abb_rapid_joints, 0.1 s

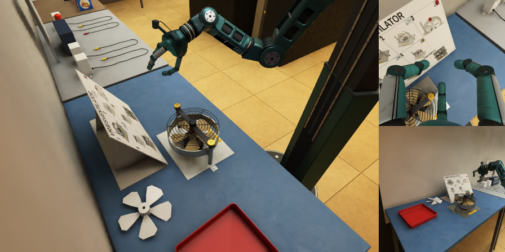R joints 12 18 105 44 -63 108, 645 -31 274, 68 -3 -73, -49 -77 -42, 60, tips 0 -38 152, 33 19 152, -33 19 152. Torso joints 841. Base. Camera 543 718 717, -1 -69 -72, -100 5 -4
MoveAbsJ [11.7,17.9,105.3,44.4,-63.4,107.9], vmax, fine, tool0;
g_MoveTo 59.7;
Set_thumb [0.0,-38.2,152.2];
Set_index [32.8,19.0,152.2];
Set_middle [-33.2,19.2,152.3];
Set_torso [841.0];
Set_base [0.0,0.0,0.0];

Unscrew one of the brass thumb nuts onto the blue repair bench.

MoveAbsJ [11.6,18.0,104.8,44.4,-63.1,107.8], vmax, fine, tool0;
g_MoveTo 60.2;
Set_thumb [0.0,-38.8,152.2];
Set_index [32.7,19.0,152.4];
Set_middle [-33.7,19.0,152.4];
Set_base [-1.1,0.0,0.1];
